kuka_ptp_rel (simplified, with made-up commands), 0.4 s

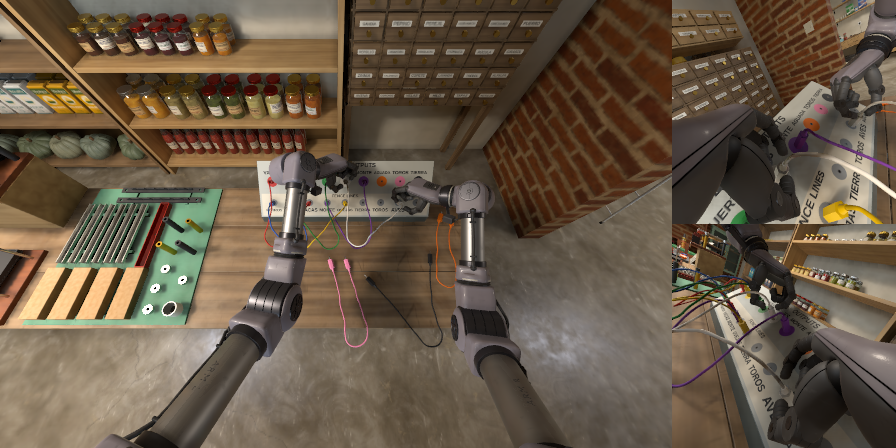R joints 31 15 81 63 -81 -40, 616 -212 905, 5 40 -91, 65 68 33, 13, tips 15 26 109, 23 66 110, 5 44 74, -11 40 66, -27 38 60. L joints 43 -17 68 32 -74 -35, 670 -35 954, 4 -41 -91, -65 68 -33, 13, tips 15 -26 109, 23 -65 110, 5 -44 74, -11 -40 66, -27 -38 59. Torso joints 444. Base. Head 0 63. Camera 223 0 1538, 45 0 -89, 0 -100 0

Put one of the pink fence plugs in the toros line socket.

R: PTP_REL {A1 0.16, A2 1.31, A3 2.11, A4 0.99, A5 -1.22, A6 1.95}
R: GRIP(12.6)
R: SET_thumb({thumb_x 0.0, thumb_y 1.5, thumb_z -0.1})
L: PTP_REL {A1 0.03, A2 0.17, A3 2.84, A4 -0.23, A5 -2.47, A6 1.53}
L: GRIP(12.8)
L: SET_thumb({thumb_x 0.0, thumb_y -1.3, thumb_z -0.6})
L: SET_middle({middle_x 0.0, middle_y -0.4, middle_z 0.9})
